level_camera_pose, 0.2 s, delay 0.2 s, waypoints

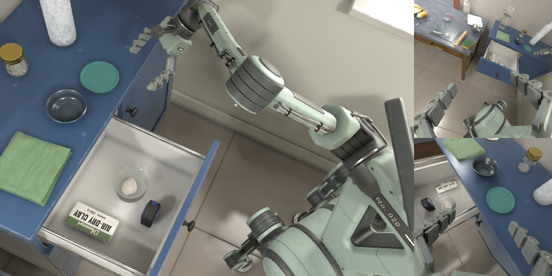R -35 939 670, -57 77 -27, -42 0 91, 116. L 329 734 26, -71 65 26, -5 -42 91, 116. Camera 1234, 14 88 45, 99 -15 0
R491735418443577473458500591116 L582684257429565526495458591116

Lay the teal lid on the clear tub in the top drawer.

R470741420440579486477500597116
